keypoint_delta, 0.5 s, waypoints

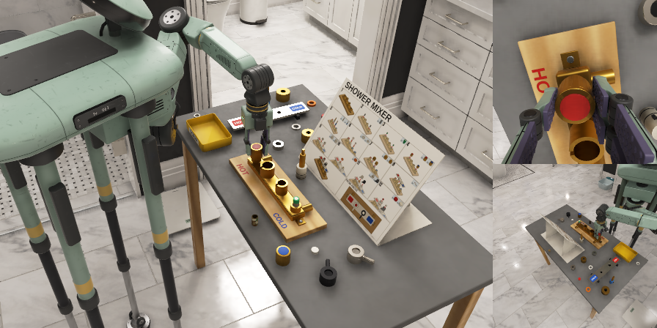R 31 935 1196, 0 100 0, 97 0 25, 36. Base. Camera 1022, 0 64 77, 100 0 0

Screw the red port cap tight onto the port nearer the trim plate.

R500499500536500522464500478 B500500500
